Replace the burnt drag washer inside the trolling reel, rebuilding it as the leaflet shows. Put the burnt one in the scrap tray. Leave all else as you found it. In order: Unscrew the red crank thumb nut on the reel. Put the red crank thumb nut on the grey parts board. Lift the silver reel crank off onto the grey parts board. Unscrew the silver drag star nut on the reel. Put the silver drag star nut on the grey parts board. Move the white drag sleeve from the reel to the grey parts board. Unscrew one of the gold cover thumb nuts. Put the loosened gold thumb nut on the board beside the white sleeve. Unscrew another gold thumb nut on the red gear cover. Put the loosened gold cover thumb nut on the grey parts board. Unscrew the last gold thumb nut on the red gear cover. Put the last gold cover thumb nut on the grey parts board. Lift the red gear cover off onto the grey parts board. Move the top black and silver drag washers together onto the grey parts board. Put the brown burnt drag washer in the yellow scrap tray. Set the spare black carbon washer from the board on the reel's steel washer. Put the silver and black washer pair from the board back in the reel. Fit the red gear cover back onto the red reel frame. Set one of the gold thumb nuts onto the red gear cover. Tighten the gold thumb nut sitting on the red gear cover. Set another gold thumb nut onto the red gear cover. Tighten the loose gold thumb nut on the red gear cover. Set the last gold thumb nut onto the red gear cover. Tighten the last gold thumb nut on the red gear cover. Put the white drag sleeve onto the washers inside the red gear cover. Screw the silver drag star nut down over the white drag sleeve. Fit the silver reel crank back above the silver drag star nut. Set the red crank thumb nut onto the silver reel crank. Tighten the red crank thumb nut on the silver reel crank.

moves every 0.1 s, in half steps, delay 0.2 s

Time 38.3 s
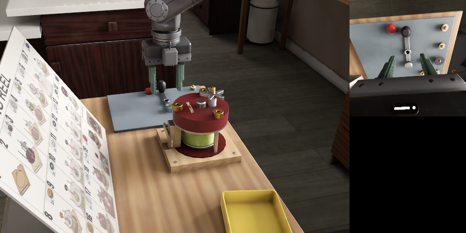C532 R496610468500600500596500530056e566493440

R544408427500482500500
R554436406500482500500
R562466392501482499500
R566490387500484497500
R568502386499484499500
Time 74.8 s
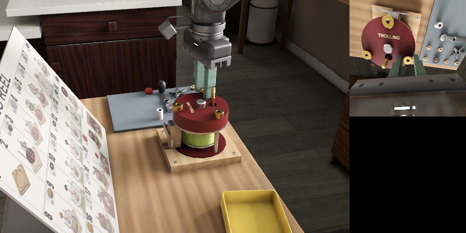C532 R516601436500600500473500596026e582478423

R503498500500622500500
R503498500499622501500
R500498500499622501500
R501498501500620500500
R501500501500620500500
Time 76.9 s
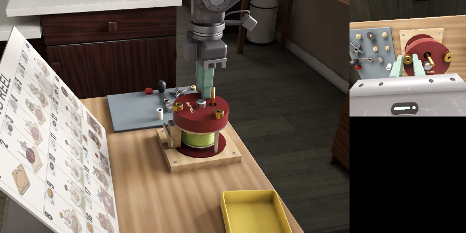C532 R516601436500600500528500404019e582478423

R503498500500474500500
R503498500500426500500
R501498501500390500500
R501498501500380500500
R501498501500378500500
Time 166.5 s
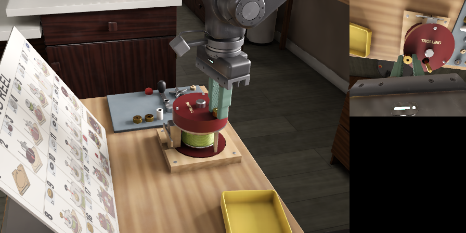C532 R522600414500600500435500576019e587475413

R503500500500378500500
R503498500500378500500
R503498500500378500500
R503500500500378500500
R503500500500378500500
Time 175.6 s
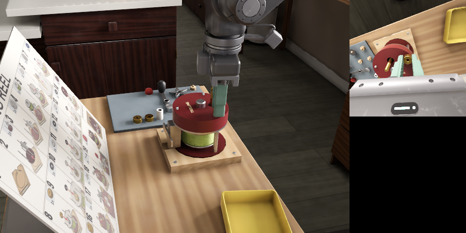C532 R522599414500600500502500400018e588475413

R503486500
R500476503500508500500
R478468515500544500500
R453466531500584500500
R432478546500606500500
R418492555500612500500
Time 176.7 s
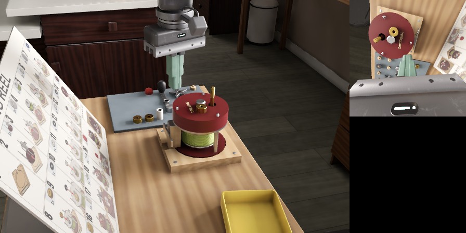C532 R498592429501600500409501458000e575483420

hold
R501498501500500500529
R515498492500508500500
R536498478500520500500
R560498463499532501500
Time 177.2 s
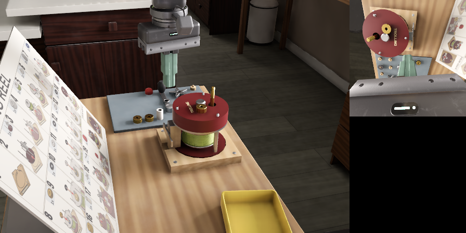C532 R498592429501600500408501460000e576483420

R579498450500544503500
R568508457500544500500
R540522474500534500500
R515524492500522500500
R506512500
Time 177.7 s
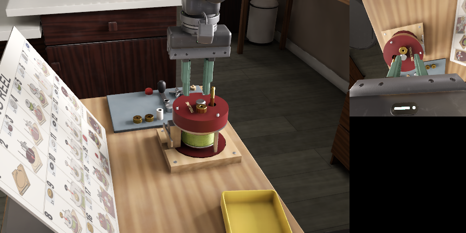C532 R513593419500600500400500492029e585476416

hold
hold
hold
R501504501
R501512501
R503520500
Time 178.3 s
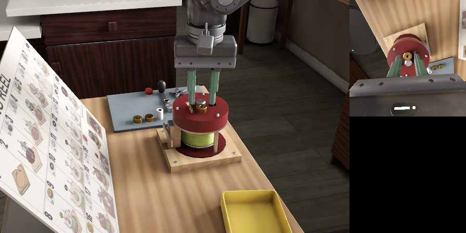C532 R514596418500600500400500498029e584477415

R503520500
R503514500
R501506501
R503502503
hold
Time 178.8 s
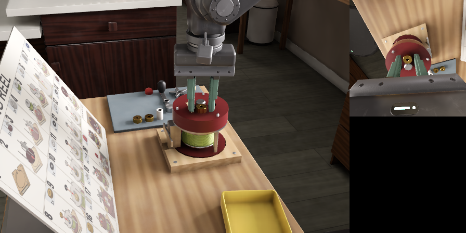C532 R514600418500600500400500498029e582478415

hold
hold
R503498500499500499471
hold
hold
hold
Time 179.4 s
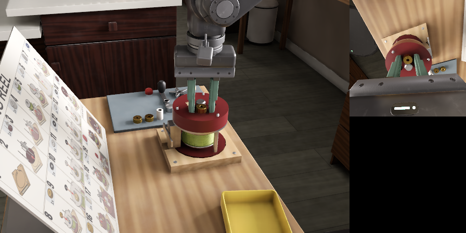C532 R514601418500600500400500498029e582478415

hold
hold
R501488501
R501470501
R479460514501514501500
R444460538500540500500
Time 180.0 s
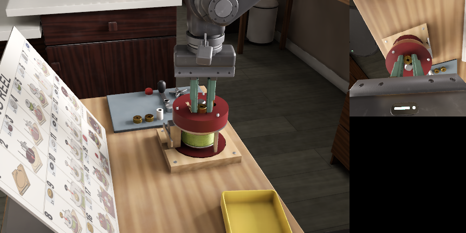C532 R514599418500600500400500498018e583477415

R412472558500562500500
R395486569500572500500
R389502572500574500500
R392520572500574500500
R404550565500574503500
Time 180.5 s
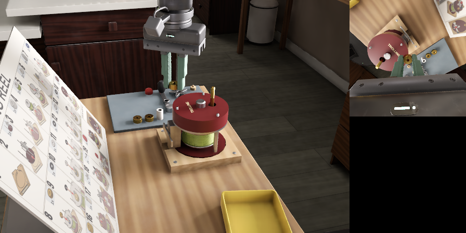C532 R494592431501600500410501544018e570487422

R422582551500574503500
R447606535501572501500
R468620520501570501500
R486602509501554501500
R499566501500526503500
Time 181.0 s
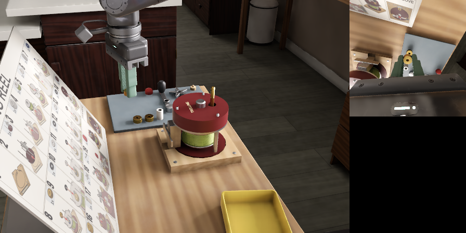C532 R474608444501600500452501588018e554507428

R503532500
R504518498500500500500
hold
hold
R501498501
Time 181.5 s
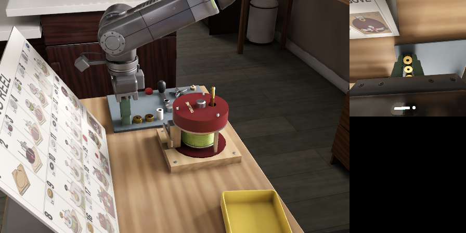C532 R472625445500600500475500597018e548517428

hold
hold
R503498500500500500512
hold
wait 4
R500490500
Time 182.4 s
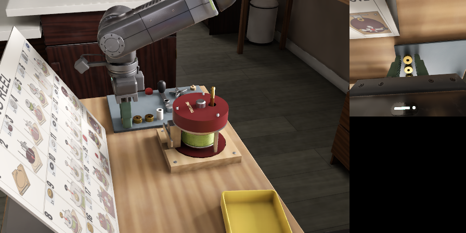C532 R472626445500600500475500597030e548517428

R500474500
R503446500
R507416498
R514394494
R522386490
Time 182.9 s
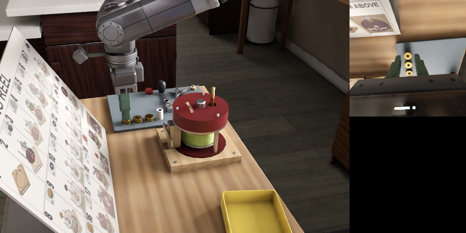C532 R472615445500600500475500597030e551511428

R537392482
R552402475
R573422464
R590446454500498500500
R599472449
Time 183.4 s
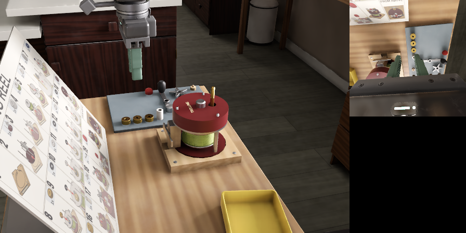C532 R481590440500600500475500597030e563495426

R603490448
R602508449
R596522450
R572534462
R536542484
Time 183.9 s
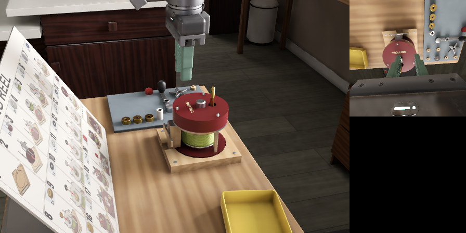C532 R507587427500600500474500597030e583477420

R510536498
hold
R501502501
hold
hold
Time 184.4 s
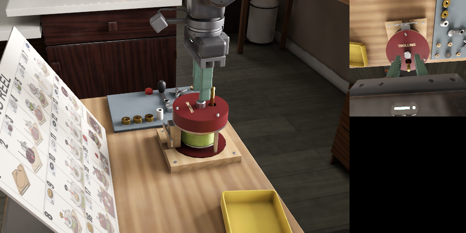C532 R514594424500600500474500597030e585476418

R500510500
R500522500
R503528500
R503524500
R503518500
R501510501
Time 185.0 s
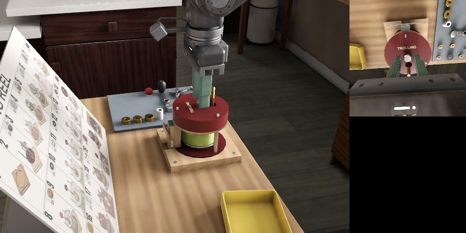C532 R514600423500600500474500597030e582478417

R501504501
hold
hold
R501502501500500500469
hold
hold
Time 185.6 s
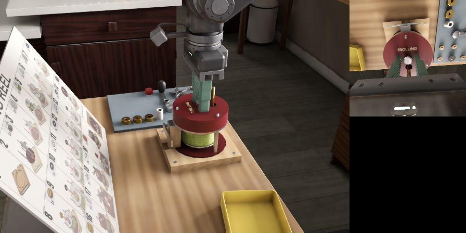C532 R514601423500600500474500597030e581479417

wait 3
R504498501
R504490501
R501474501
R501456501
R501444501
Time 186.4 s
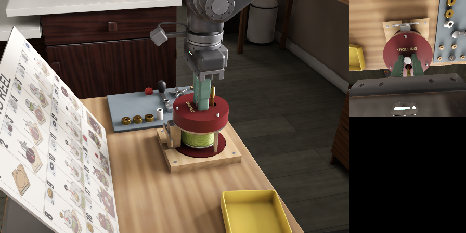C532 R514600423500600500474500597019e582478418

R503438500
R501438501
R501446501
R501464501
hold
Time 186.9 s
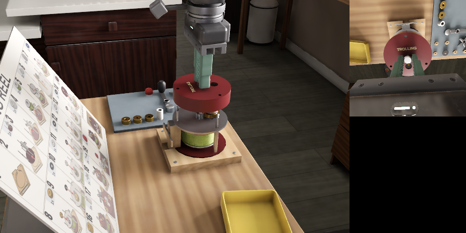C532 R514585424500600500474500597014e590473419

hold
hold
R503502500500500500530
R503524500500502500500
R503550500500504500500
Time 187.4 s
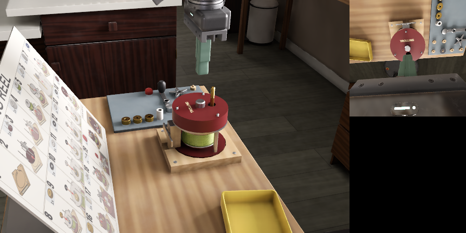C532 R514582424500600500474500597000e591472419

R503558500
R501548501
R501526501
hold
hold
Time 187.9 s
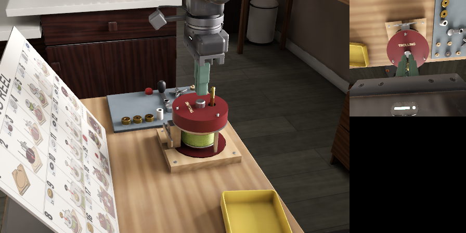C532 R514594423501600500476500597025e585476418

hold
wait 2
R503510500
R503522500500500503500
R501528501
R501526501
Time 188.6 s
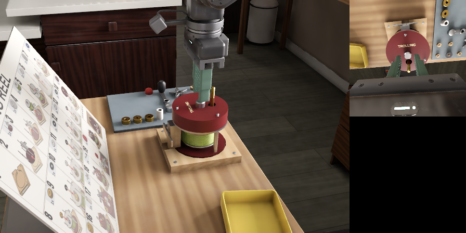C532 R514597423500600500476500597030e584477418

R503520500
R503510500
R501502501
hold
hold
